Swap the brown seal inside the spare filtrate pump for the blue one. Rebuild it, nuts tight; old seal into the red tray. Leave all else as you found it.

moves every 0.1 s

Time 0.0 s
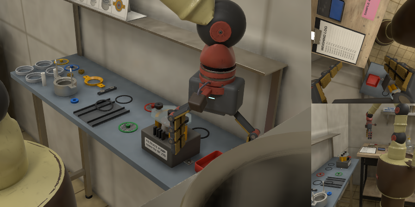C529 R527625421500600500412500547132e440499435

R498498500500500500460
R498499504500501500460
R497500512500502500460
R495502526500503500500
R493503541500505500500
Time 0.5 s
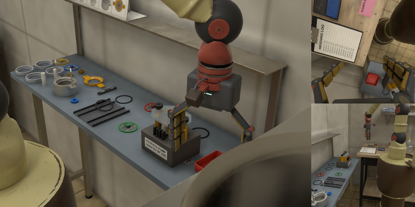C529 R526626428500600500413500550123e439499436

R491504552500506500463
R491504557501506499500
R491504559501506499500
R490504559501507500500
R491505559501507500500
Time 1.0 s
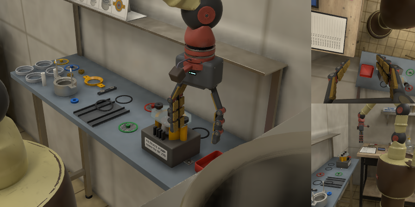C529 R522629457500600499420501560090e437499444

R491505559502507500500
R491505560502506500500
R491504560502506500500
R491505560501506500500
R490505559501507500500
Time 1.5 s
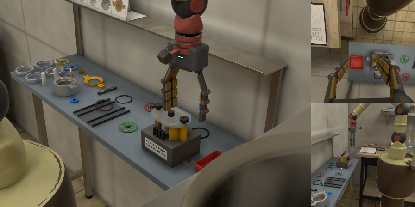C529 R518632487500600499427501568090e440500453

R491505558501507500500
R491504555502507500500
R493503545502505500500
R494501532502504500500
R497500518
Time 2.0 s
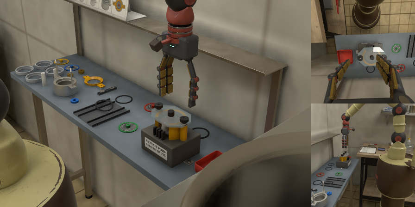C529 R515635509500600499434501575090e443503463

hold
hold
R499498499
hold
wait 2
R498497499
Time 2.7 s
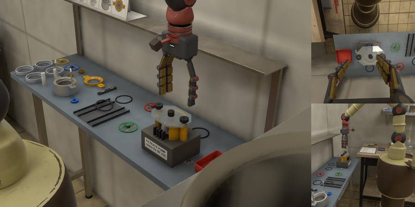C529 R515635510500600500434500575090e443504464

hold
hold
hold
R499498500500502500460
R500498499500509500460
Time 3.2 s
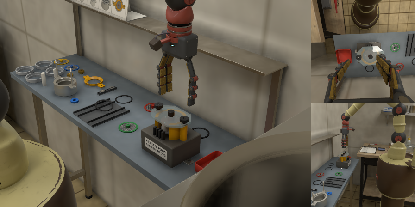C529 R515634510500600500435500576090e443503464

R501499498500518500460
R502502497500534500500
R503504496500547500460
R503505497500555500460
R502505497500557500465
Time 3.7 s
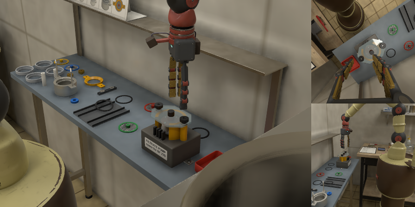C529 R516636509500600500491500600062e445504464

R502506498500558500500
R502506497500558499500
R502506498500558499500
R501506498500558500500
R500506498500558500500
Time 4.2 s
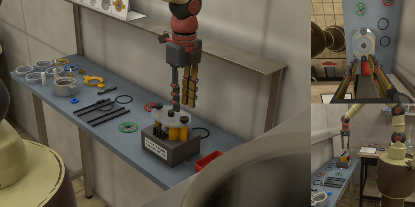C529 R518640508500600500580500561035e447506465

R500506498500558500500
R500506498500559499500
R501506499500558499500
R500507499500557499500
R500507499501554500500
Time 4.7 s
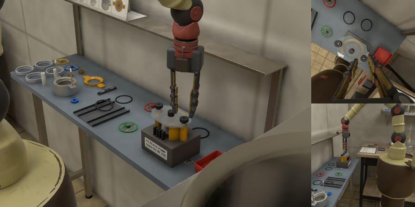C529 R519644508500600499597500475035e450508466

R499507499501542500500
R499507499500528500500
R499509500500514499500
R499511500
R498508500500501500500
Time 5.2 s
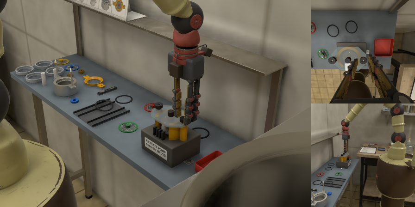C529 R519649508500600500569500428035e452509467

hold
hold
hold
hold
R499498499500500500480
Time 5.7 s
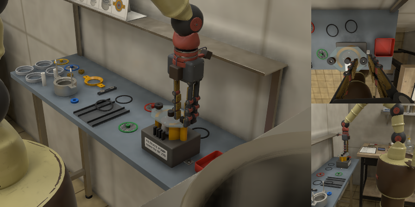C529 R519650508500600500569500428035e453510468

hold
hold
hold
hold
hold
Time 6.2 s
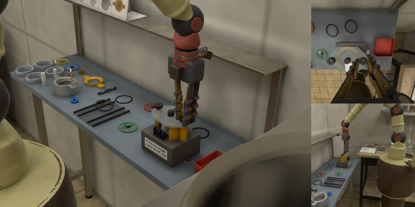C529 R519650508500600500569500428025e453510468

hold
hold
hold
R499498500
R499498500500486499500
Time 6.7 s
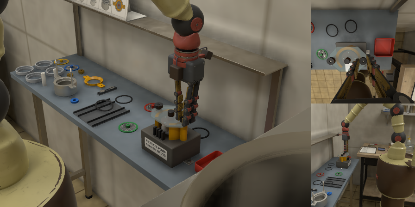C529 R519650508500600500569500427024e453510468

R499498499500462499500
R499498499500443500500
R499498499500436500500
R499498499500435500500
R499498500500435500500
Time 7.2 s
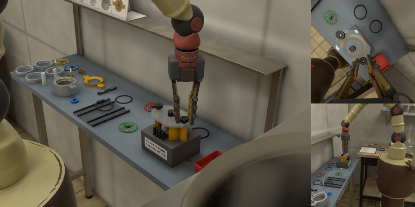C529 R519650507500600500598500519024e453510467

R499498500500436500500
R499498500500436500500
R499498500500435500500
R499498500500435500500
R499498499500435500500
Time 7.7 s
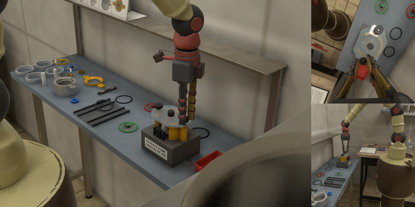C529 R520650508500600500526500596024e453510468

R498498499500435500500
R498498499500435500500
R498498499500435500500
R498498499500435500500
R498498499499435500500
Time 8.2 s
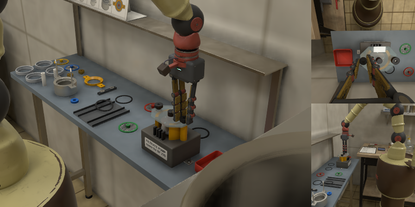C529 R520650508500600500424500565024e452510467

R498498499499435500500
R498498499499435500500
R498498499499435500500
R499498499499436500500
R499498499499436500500
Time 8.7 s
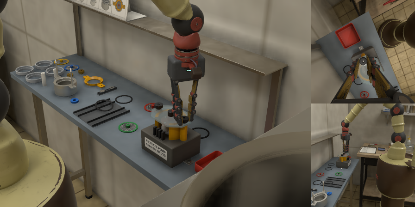C529 R520650508500600500408500460024e453510467

R499498499500435500500
R499498499500435500500
R499498499500435500500
R499498499500435499500
R499498499500435499500
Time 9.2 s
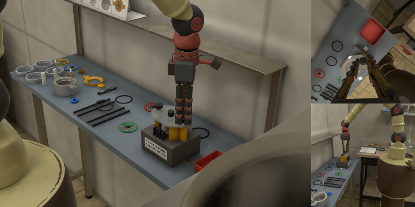C529 R519650508500600500496500400024e453510467

R499498499500448499500
R499498499500472499500
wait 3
R499498499500500500510
R499498499500500500508
hold
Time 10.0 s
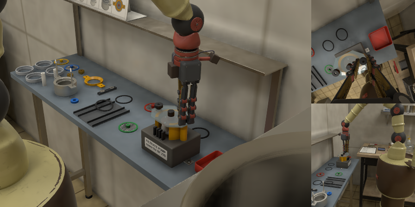C529 R519650508500600500532500405024e453510467

hold
hold
R499498500
hold
hold
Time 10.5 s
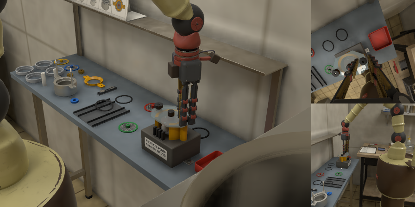C529 R520650508500600500532500405032e453510467

R498499500500514500500
R498498499500537500500
R499498499500556500500
R499498499500564499500
R499499500500565500500
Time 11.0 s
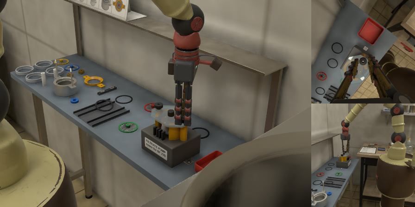C529 R520650508500600500467500406032e452510467

R499499500500565500500
R499498500500565500500
R499498499500565500500
R499498499500565500500
R499499499500565500500
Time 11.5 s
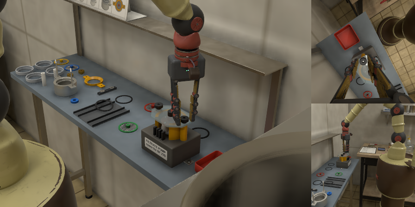C529 R520650508500600500402500478032e452510467

R499498499500564500500
R498498499500564500500
R498498499500565500500
R498499499500565500500
R499498499500565500500
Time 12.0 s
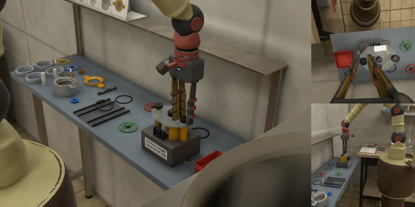C529 R520650507500600500447500585032e452510467

R499498499500565500500
R498498500500565500500
R498499500500564500500
R498498500500564500500
R498498499500565500500
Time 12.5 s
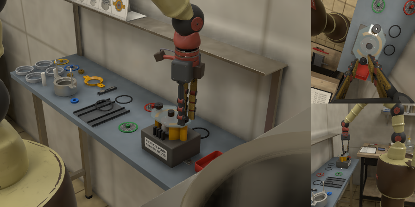C529 R520650508500600500553500585032e453510467

R498498499500565499500
R498498499500565499500
R498498500500565499500
R499498500500565500500
R499499500501564500500
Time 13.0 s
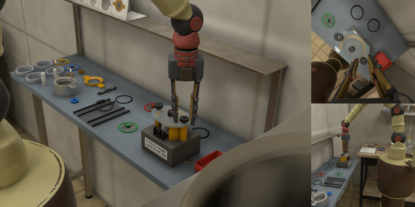C529 R519650507500600499599500488032e452510467

R499499500501564500500
R498498500500551500500
R498497500500528500500
hold
hold
